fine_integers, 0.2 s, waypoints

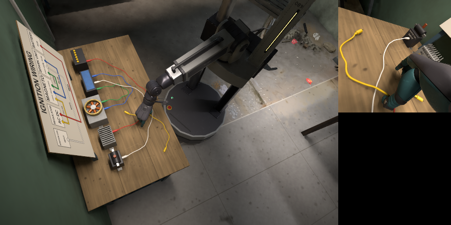R 615 -91 855, -8 2 -100, 97 21 -7, 49, tips 15 1 122, 15 94 121, 6 36 87, -8 32 78, -18 32 71. Base. Camera 977 204 2019, -38 -18 -91, -66 74 14
61472,-9060,85473,-19258,-23910,490,4916,1500,111,12194,1491,9407,12112,634,3647,8670,-844,3168,7811,-1846,3235,7053,0,0,0

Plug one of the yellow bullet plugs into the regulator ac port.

60327,-9281,85673,-19072,-24031,566,6498,1499,-1032,12207,1592,10351,11883,645,3609,8615,-844,3160,7773,-1828,3255,7107,-5,-42,-1
